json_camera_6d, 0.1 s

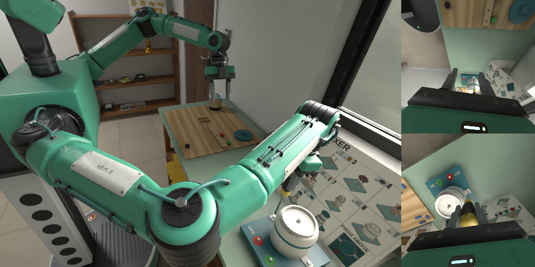R 253 138 579, -7 82 56, -11 -57 82, 33. L 80 -142 801, 6 97 24, 98 -10 19, 50. Base. Camera 647, 3 -82 -57
{"right": {"position": [0.253, 0.138, 0.579], "rotation": [-0.991, 0.009, -0.132, -0.114, -0.567, 0.816], "gripper": 0.033}, "left": {"position": [0.080, -0.142, 0.801], "rotation": [-0.204, -0.220, 0.954, 0.977, -0.104, 0.185], "gripper": 0.050}, "base": [0.000, 0.000, 0.000]}

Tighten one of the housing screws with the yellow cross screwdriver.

{"right": {"position": [0.253, 0.143, 0.581], "rotation": [-0.991, 0.009, -0.132, -0.114, -0.567, 0.816], "gripper": 0.000}, "left": {"position": [0.080, -0.142, 0.801], "rotation": [-0.204, -0.220, 0.954, 0.977, -0.104, 0.185], "gripper": 0.050}, "base": [0.000, 0.000, 0.000]}
